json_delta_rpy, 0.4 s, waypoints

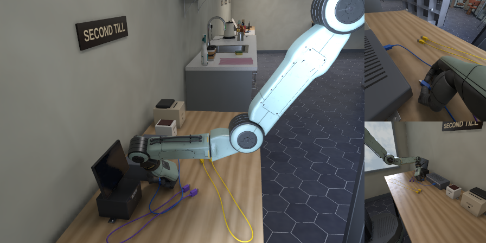R 628 -37 2, 39 -24 -89, -81 -55 -21, 3, tips 22 39 129, 25 70 131, 8 52 89, -13 48 79. Base. Camera 228 865 668, 29 -88 -38, -96 -29 -5

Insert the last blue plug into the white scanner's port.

{"arm": {"position": {"x": -1.1, "y": -1.4, "z": 5.9}, "rotation": {"roll": 0.0, "pitch": 0.0, "yaw": 0.3}, "grip": 0.00, "thumb": {"thumb_x": 3.1, "thumb_y": 26.9, "thumb_z": -15.6}, "index": {"index_x": 4.6, "index_y": -24.4, "index_z": -16.8}, "middle": {"middle_x": 0.0, "middle_y": 0.0, "middle_z": -4.0}, "ring": {"ring_x": 0.0, "ring_y": 0.0, "ring_z": -4.0}}}
